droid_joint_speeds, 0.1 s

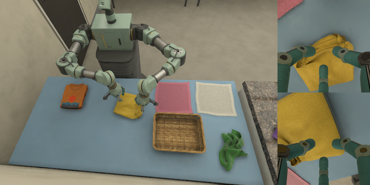R joints 98 7 -97 90 -108 90 33, 477 75 893, 0 15 -99, -92 -38 -6, 35, tips 0 -26 147, 22 13 147, -22 13 147. L joints 99 45 -100 94 -110 95 23, 543 241 896, 6 -12 -99, 100 6 5, 36, tips 0 26 147, 22 -13 147, -22 -13 147. Torso joints 282. Base. Camera 968 315 1835, -49 -10 -87, -8 99 -7

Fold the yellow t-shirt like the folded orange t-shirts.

[0.05, 0.07, -0.14, -0.35, 0.16, 0.07, -1.05, 0.75, 0.000, 0.000, 0.000, 0.000, 0.000, 0.000, 0.000, 0.000, 0.000, -0.02, 0.10, 0.09, 0.60, -0.21, 0.10, 1.22, 0.75, 0.000, 0.000, 0.000, 0.000, 0.000, 0.000, 0.000, 0.000, 0.000, 0.000, 0.000, 0.000, 0.00]
